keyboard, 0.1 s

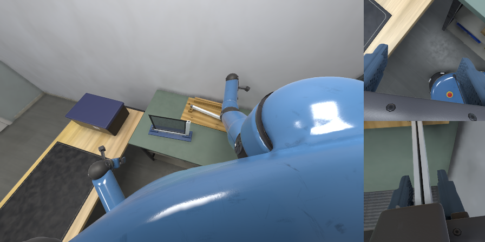R 412 751 608, 41 91 -7, 16 0 99, 36. L -401 757 158, -23 91 35, 96 16 24, 94. Base. Head -26 60. Camera 1720, 0 87 50, 100 0 0

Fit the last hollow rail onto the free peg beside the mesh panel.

R> x34
